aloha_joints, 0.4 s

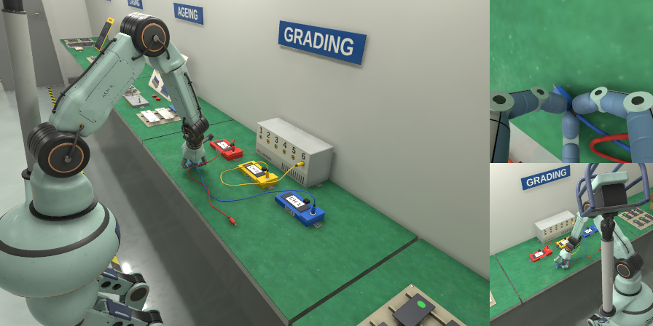R joints -10 33 120 77 26 41, 416 195 20, 12 48 -87, -21 -85 -49, 8, tips 0 -14 131, 9 5 132, -11 6 131. Torso joints 256. Base. Camera -28 -858 686, 48 72 -50, 84 -55 2
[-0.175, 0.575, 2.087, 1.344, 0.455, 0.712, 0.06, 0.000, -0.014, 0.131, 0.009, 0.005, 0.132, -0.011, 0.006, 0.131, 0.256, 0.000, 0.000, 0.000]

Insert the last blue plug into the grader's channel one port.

[-0.175, 0.569, 2.088, 1.335, 0.456, 0.723, 0.00, 0.000, -0.011, 0.130, 0.004, 0.003, 0.129, -0.007, 0.005, 0.130, 0.256, 0.000, 0.000, 0.000]
